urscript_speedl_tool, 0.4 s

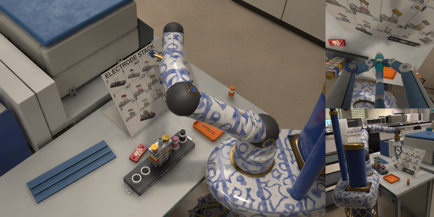R 39 1050 1007, 0 100 1, 87 -1 49, 16, tips 0 -17 146, 13 7 146, -13 8 147. Base. Camera 2111, 0 77 64, 100 0 0

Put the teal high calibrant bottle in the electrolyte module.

speedl(in_tool([-0.099, -0.218, -0.010, 0.00, 0.00, -0.22]), a=5)
rq_move(254)
set_thumb([0.000, 0.000, 0.000])
set_index([0.000, 0.000, 0.000])
set_middle([0.000, 0.000, 0.000])
set_base([0.000, 0.000, 0.000])
